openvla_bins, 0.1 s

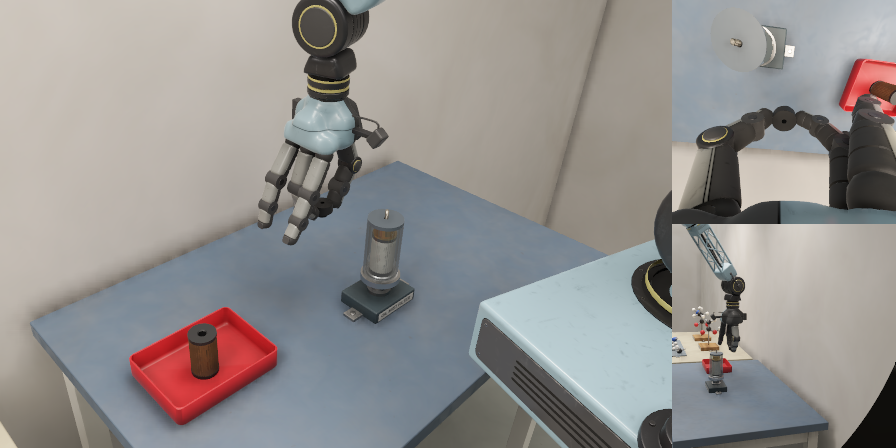R -20 -35 945, -5 84 53, -66 37 -65, 27, tips 0 -26 175, 30 102 174, 0 24 177, -30 95 176. Camera 1453, 5 -85 -53

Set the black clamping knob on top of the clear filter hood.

138 123 124 129 104 115 21 128 128 128 128 128 128 128 128 128 128 128 128
